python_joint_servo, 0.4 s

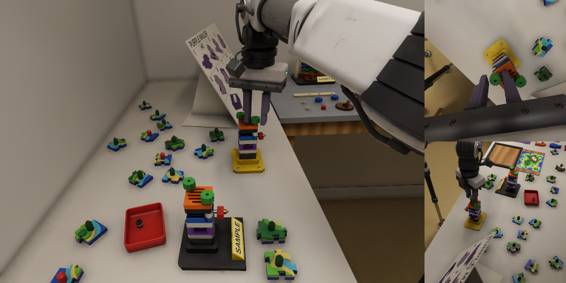R joints -17 114 82 101 65 93 -148, 615 -297 129, 1 -1 -100, 87 -49 1, 26. Torso joints 548. Base. Camera 740 219 386, -4 -86 -51, -100 8 -5
arm.servo_j([-0.291, 1.987, 1.423, 1.767, 1.141, 1.618, -2.578])
arm.gripper.move(0.026)
torso.move(0.548)
base.move(0.000, 0.000, 0.000)

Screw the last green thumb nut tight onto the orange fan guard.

arm.servo_j([-0.290, 1.978, 1.415, 1.768, 1.148, 1.626, -2.505])
arm.gripper.move(0.000)
